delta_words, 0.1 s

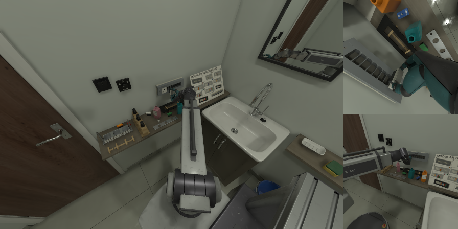R 0 560 788, -64 -1 77, -1 100 0, 20, tips 16 18 122, 16 72 123, 7 33 70, -8 28 64, -17 30 57. Base. Camera 770, 0 72 69, 100 0 0

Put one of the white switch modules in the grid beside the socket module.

R left 8 down 2 away 14 tipaway 0 close 15t502520496i502479496m500500501r500500499l501500502 B500500500
